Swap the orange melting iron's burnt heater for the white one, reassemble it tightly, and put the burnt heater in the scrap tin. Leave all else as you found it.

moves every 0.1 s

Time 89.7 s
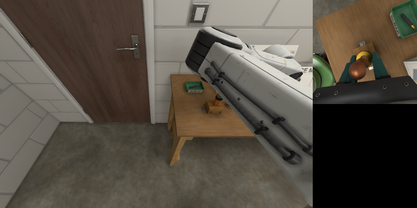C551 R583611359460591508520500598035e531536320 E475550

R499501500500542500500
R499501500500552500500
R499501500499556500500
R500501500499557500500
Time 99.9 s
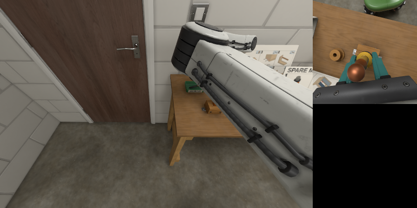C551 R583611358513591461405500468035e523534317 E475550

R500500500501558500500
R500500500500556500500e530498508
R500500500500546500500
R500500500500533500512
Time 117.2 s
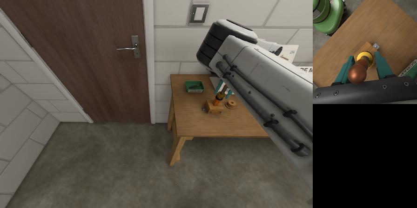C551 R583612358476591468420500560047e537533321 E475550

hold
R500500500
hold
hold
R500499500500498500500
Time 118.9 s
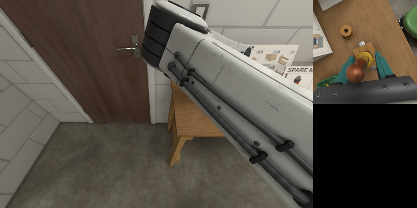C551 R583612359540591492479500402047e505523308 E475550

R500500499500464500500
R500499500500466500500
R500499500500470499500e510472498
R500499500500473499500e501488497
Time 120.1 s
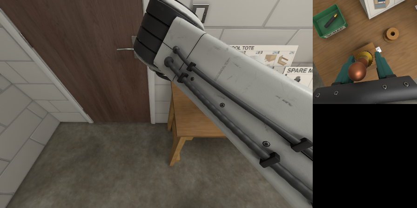C550 R583612359508591540598500480047e504525308 E475550

R500501500500442500500
R500500500500442501500e538514521
R500500499500442501500
R500500499500442500500
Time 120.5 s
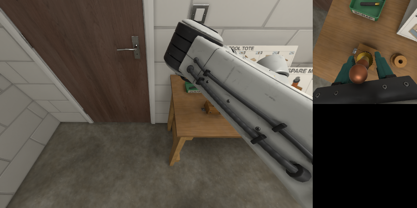C550 R583613359476591533579499561047e519533316 E475550

R501500499499443500500e536513513
R501499499499452501500
R501499499500465501473
R500499499500480500500
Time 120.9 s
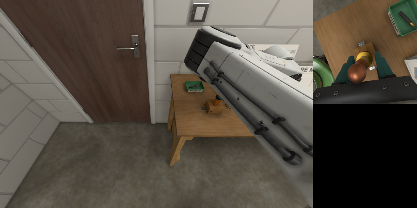C551 R583611359460591509520499598047e530536319 E475550

R500500499500492500500
hold
hold
hold
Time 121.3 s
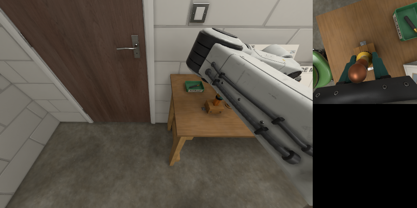C551 R583611359460591506513499599035e531537320 E475550

hold
hold
R500500500500512500500
R500500500500526500500
R500500500500539500500
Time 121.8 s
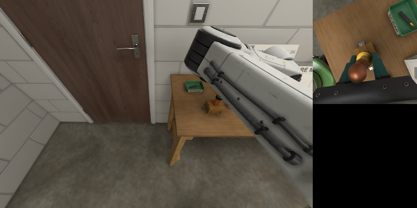C551 R583612359461591513531499595035e529536319 E475550

R500500500500549500500
R500500500500554500500
R500500500500555500500
R500500500500555500500e465486483
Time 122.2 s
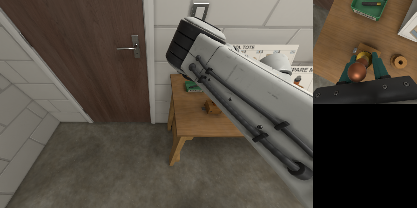C550 R583612359481591537589500546035e516531314 E475550

R500500500499555500500
R500500500499555500500e466481480
R500500499500555500500
R500500499500552500500e484475486
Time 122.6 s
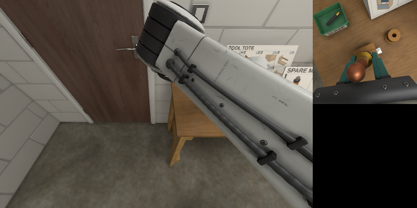C550 R583613359514591539594500466035e503524307 E475550

R500500499500548500500e500464493
R500500499499540500500
R500500499499531500500e519465503
R500500499500526500500
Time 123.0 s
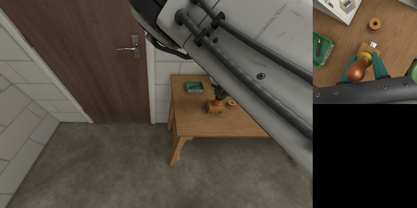C551 R583612359534591523557500418035e506509305 E475550

R499500500500524501500e515485504
R499500500500524501500e499508502
R500500500500527501500e485530500
R500500500500530501500
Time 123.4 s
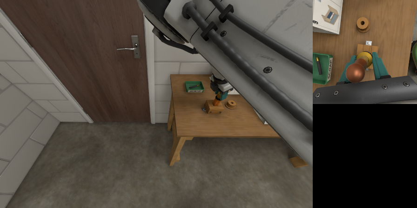C551 R583612359540591509522500403035e506511306 E475550

R500500500500531500500
R500500500500534500500
R500500500500540500500
R500500500501545500500
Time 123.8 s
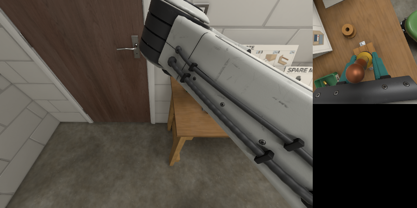C551 R583612358539591488470500405035e506524308 E475550

R500500500501550500500
R500500500500552500500
R500500500500545501500
R500500500501536501500
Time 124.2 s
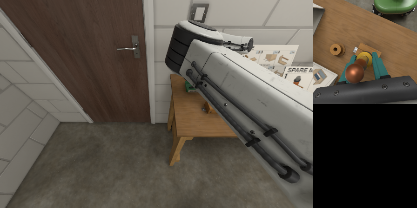C551 R583612358522591465415500448035e519533315 E475550

R499500500501525500500
R499500500500518500500
R499500500500515500500
R499500500500514501500
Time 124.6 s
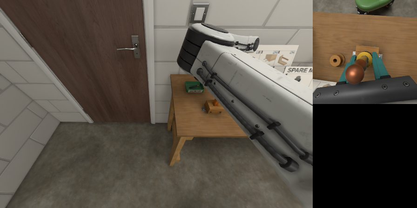C551 R583612358510591460403500476035e525534318 E475550

R500500500501510501500
R500500500501507500500
R500500500500499500500
hold
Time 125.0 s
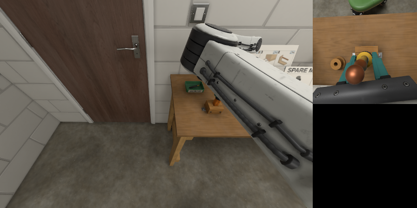C551 R583612358507591460401500484035e527534318 E475550

hold
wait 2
R500500499500502500500
R500500499500504500500
R500500499500506500500
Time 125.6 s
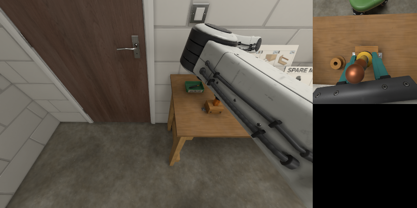C551 R583612358507591460401500485034e527534318 E475550

R500500499500506500500
R500500499500505500500
hold
hold
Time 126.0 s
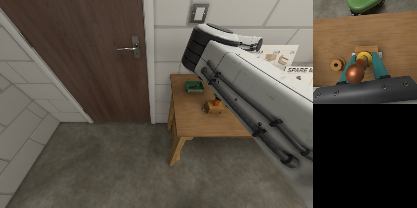C551 R583612358505591460401500489034e528534319 E475550

R500500499500502500512
hold
hold
hold
hold
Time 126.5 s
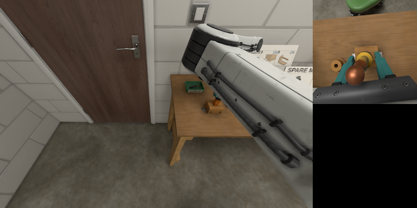C551 R583612358504591459401500490046e528535319 E475550

hold
R500499501500500500503
R500496503499500500500
R500491505498500500507
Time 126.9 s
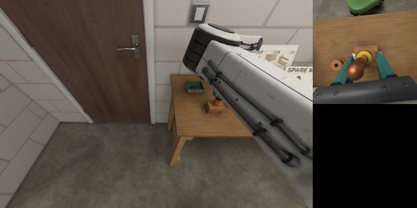C551 R583611359504591458400500490054e528534319 E475550

R499483510496500500500
R498475514495500500506
R499467515494500499500
R499462514493500499506
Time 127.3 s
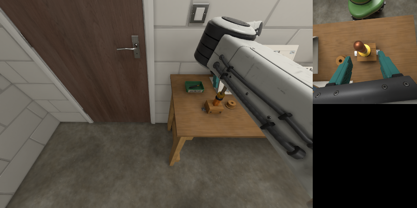C551 R583599365505587451400500490067e535532321 E475550

R499458512493500499500
R499458510494500500500
R499467507496501500500
R500480504497501500500
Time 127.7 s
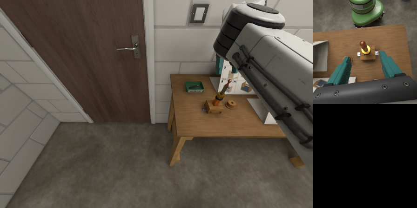C551 R582584369506583445400501491068e546527322 E475550

R500490501
hold
hold
hold
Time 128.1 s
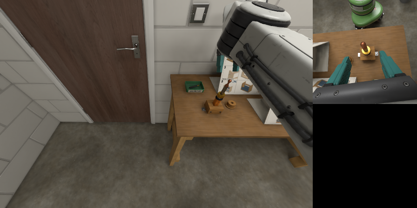C551 R582582369505583444400500491068e548526322 E475550

hold
hold
hold
hold
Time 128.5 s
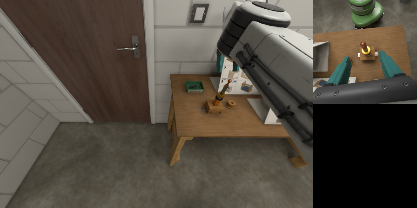C551 R582582369505583444400500491068e548526322 E475550

hold
hold
hold
hold
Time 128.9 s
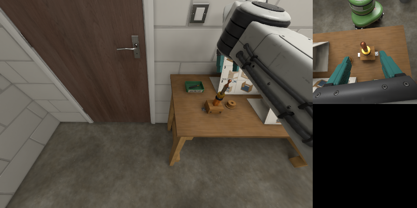C551 R582582369505583444400500491068e548526322 E475550

done
